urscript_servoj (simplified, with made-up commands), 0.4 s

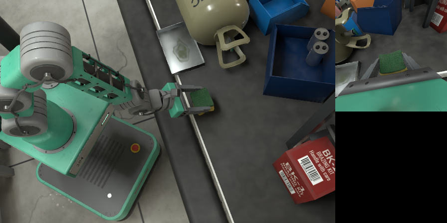R joints -38 16 30 122 -7 -39 -9, 437 339 91, 56 56 -61, 71 -71 1, 73. Torso joints 399. Camera 630 -42 1120, -26 26 -93, 88 45 -12
servoj([-0.6654, 0.2787, 0.5149, 2.1225, -0.1216, -0.6877, -0.1553])
rq_move(85)
set_torso([0.399])

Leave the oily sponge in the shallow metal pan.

servoj([-1.0571, 0.2504, 0.5179, 2.1412, 0.1884, -0.6635, 0.2293])
rq_move(88)
